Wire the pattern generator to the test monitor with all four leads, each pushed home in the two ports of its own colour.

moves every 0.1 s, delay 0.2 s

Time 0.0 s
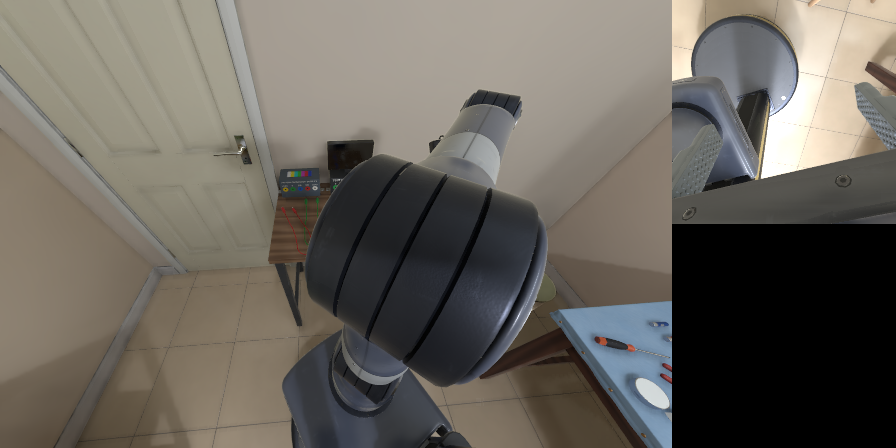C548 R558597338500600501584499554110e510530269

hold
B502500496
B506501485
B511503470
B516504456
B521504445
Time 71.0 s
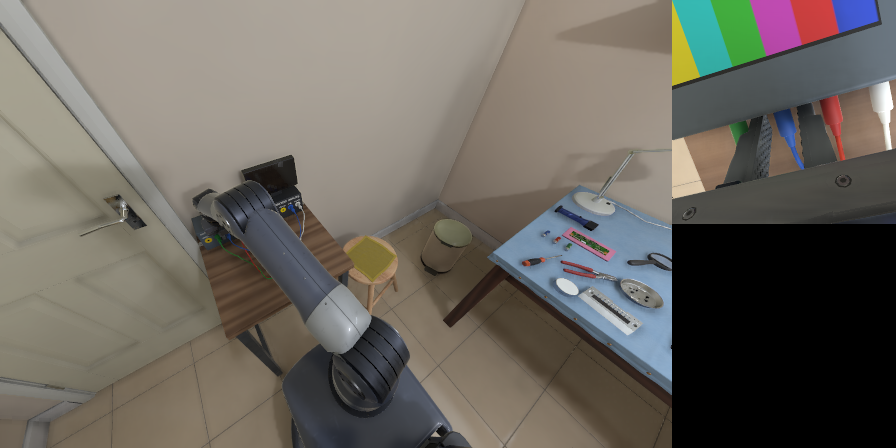C548 R392677397485596523584500554024e455581332

R505482496
R511476494
R518473493500500500540
R526469492500500500540
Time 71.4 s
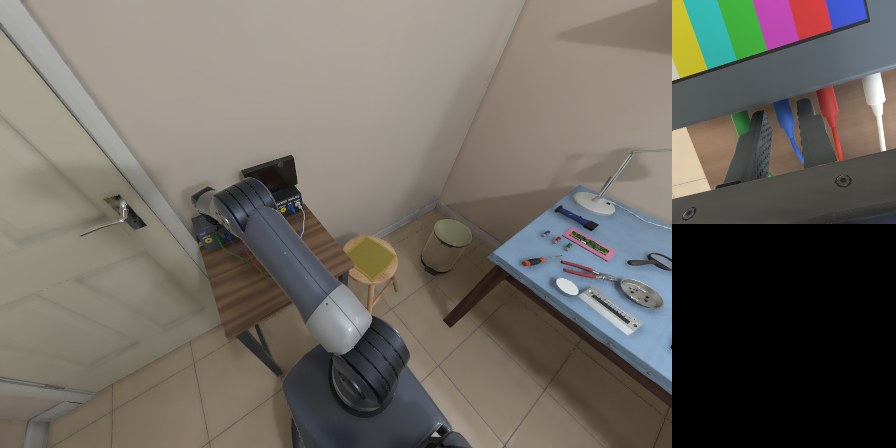C548 R393673396485596524584500554024e456578331

R532467491500500500540
R535466490500500500540
R536465490499500500540
R536464490499500500540
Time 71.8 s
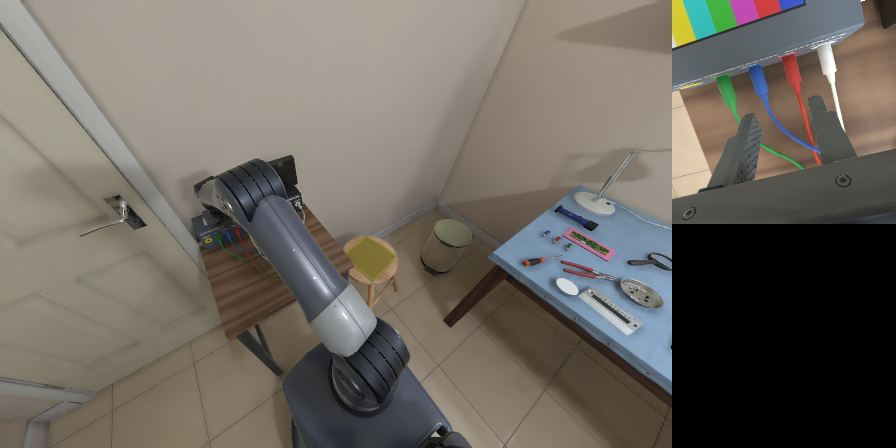C548 R401662393485596524584500554041e465564326

R536464490500500500540
R534467490500500499538
R532470491
R524477494
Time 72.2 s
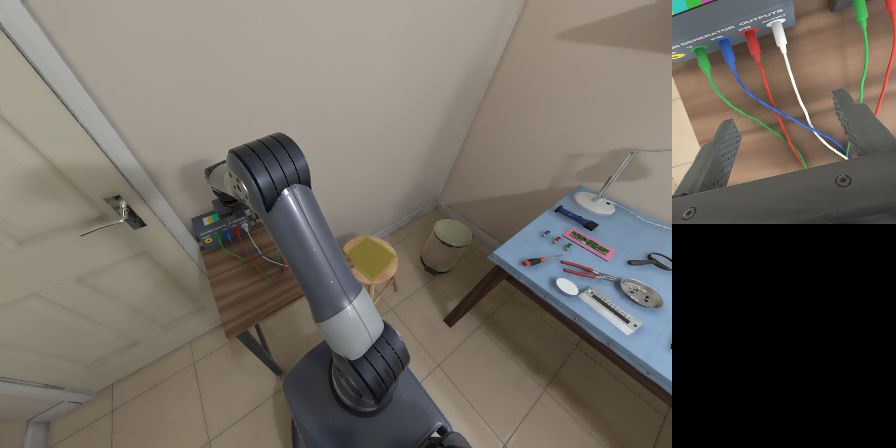C548 R418645388484596524584501554081e477549318

R516484496
R508492498
R503497499
hold
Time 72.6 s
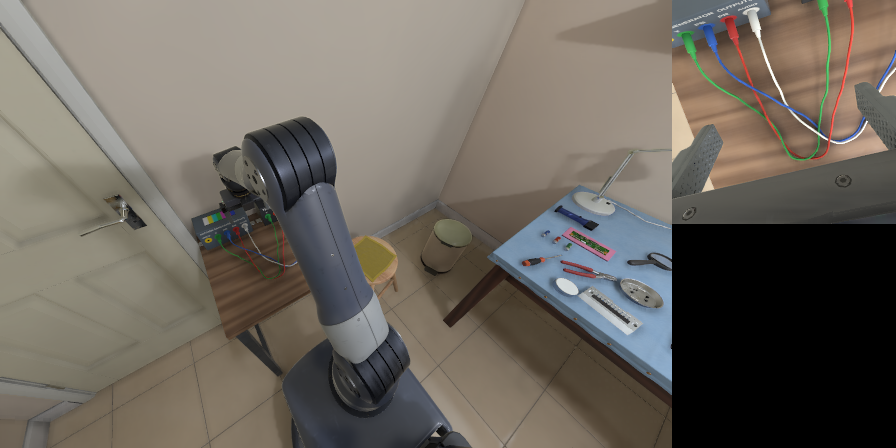C548 R429635386485596523584500554110e486542312

hold
hold
hold
hold
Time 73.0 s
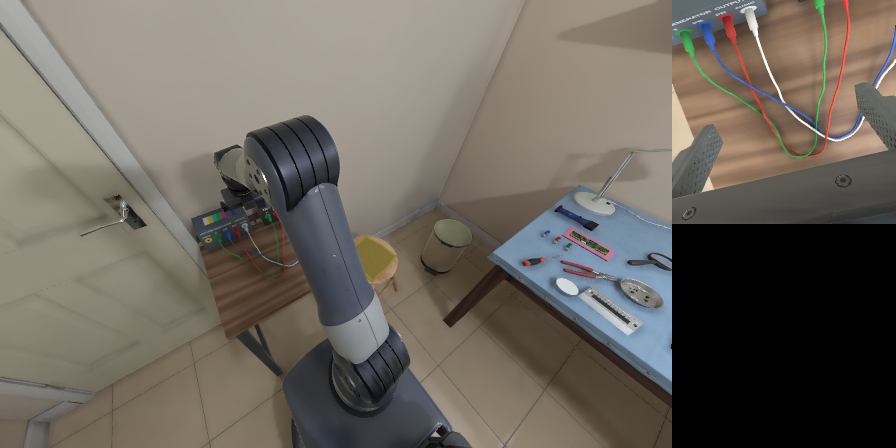C548 R429634385485596523584500554110e486542312

hold
hold
hold
hold
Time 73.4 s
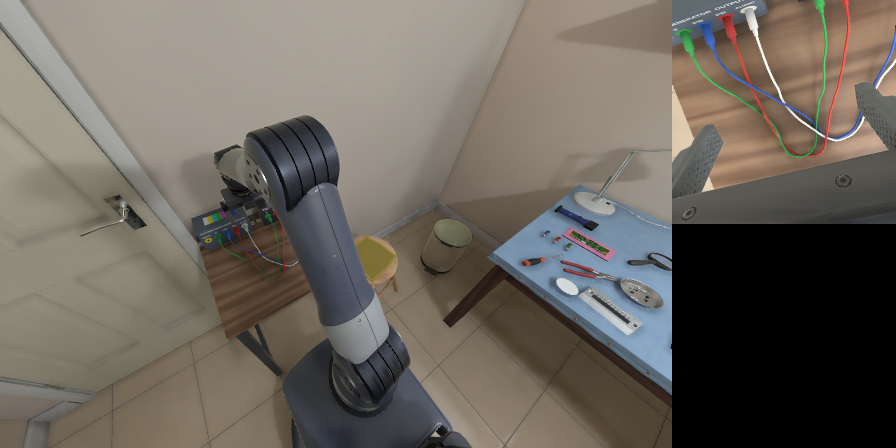C548 R429634385485596523584500554110e486542312

done
